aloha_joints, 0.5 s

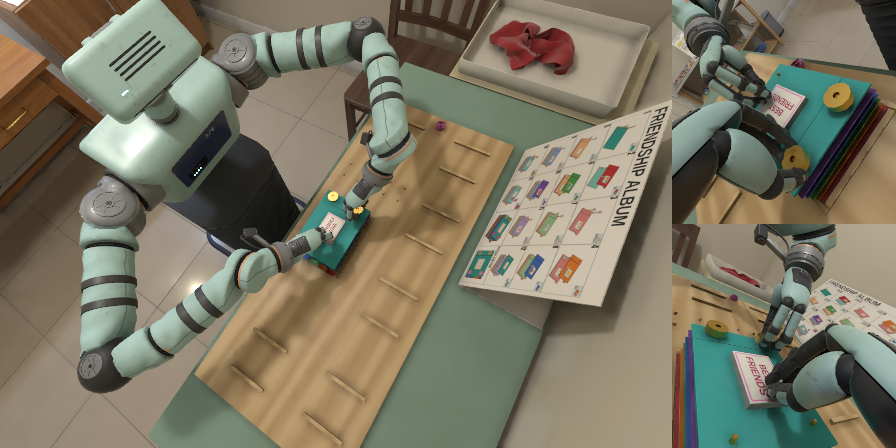R joints 87 70 -66 124 77 -31 48, 511 -24 866, 0 48 -88, 62 69 38, 0, tips 12 35 104, 19 42 105, 3 41 104. L joints 104 59 -74 91 148 -79 -34, 548 78 859, 0 0 -100, 25 97 0, 17, tips 12 -25 104, 19 -56 106, 3 -52 105. Torso joints 101. Base. Camera 739 -164 1551, -29 24 -93, 84 53 -13
[1.809, 1.030, -1.294, 1.591, 2.581, -1.371, -0.594, 0.21, 0.012, -0.025, 0.104, 0.019, -0.056, 0.106, 0.003, -0.052, 0.105, 1.527, 1.219, -1.157, 2.159, 1.350, -0.535, 0.835, 0.00, 0.012, 0.035, 0.104, 0.019, 0.042, 0.105, 0.003, 0.041, 0.104, 0.101, 0.000, 0.000, 0.000]

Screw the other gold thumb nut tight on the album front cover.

[1.790, 0.875, -1.223, 1.375, 2.796, -1.793, -0.818, 0.03, 0.016, -0.048, 0.094, 0.017, -0.036, 0.098, 0.004, -0.047, 0.102, 1.520, 1.214, -1.162, 2.155, 1.346, -0.532, 0.832, 0.00, 0.012, 0.038, 0.103, 0.018, 0.039, 0.104, 0.003, 0.040, 0.105, 0.102, 0.000, 0.000, 0.000]
